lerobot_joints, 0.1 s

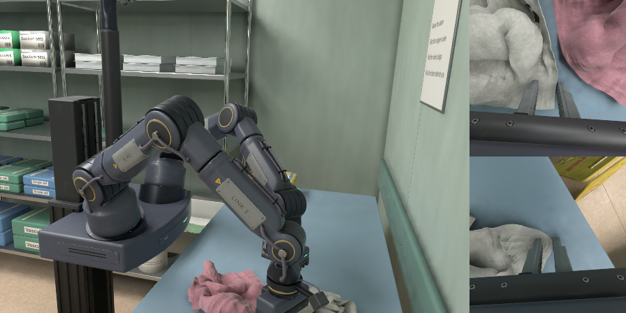R joints 15 52 -3 77 -23 47 30, 553 -342 853, 1 0 -100, -51 -86 0, 15. L joints -33 78 1 56 -21 58 -67, 527 -135 853, 1 0 -100, -92 39 -1, 27. Torso joints 564. Base. Camera 628 -1029 1409, -25 94 -24, 96 27 3
{"right_j1.pos": 14.7, "right_j2.pos": 52.0, "right_j3.pos": -2.8, "right_j4.pos": 76.7, "right_j5.pos": -23.3, "right_j6.pos": 47.4, "right_j7.pos": 29.7, "right_grip.pos": 14, "left_j1.pos": -32.6, "left_j2.pos": 78.2, "left_j3.pos": 1.2, "left_j4.pos": 56.5, "left_j5.pos": -21.4, "left_j6.pos": 57.9, "left_j7.pos": -66.8, "left_grip.pos": 24, "t1.pos": 563.5, "forward.pos": 0.0, "left.pos": 0.0, "turn_left.pos": 0.0}

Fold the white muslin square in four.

{"right_j1.pos": 13.9, "right_j2.pos": 52.6, "right_j3.pos": -3.2, "right_j4.pos": 76.4, "right_j5.pos": -23.5, "right_j6.pos": 47.5, "right_j7.pos": 30.5, "right_grip.pos": 7, "left_j1.pos": -32.4, "left_j2.pos": 79.4, "left_j3.pos": 1.3, "left_j4.pos": 54.3, "left_j5.pos": -21.2, "left_j6.pos": 59.3, "left_j7.pos": -67.3, "left_grip.pos": 15, "t1.pos": 563.0, "forward.pos": -0.1, "left.pos": 0.2, "turn_left.pos": 0.0}
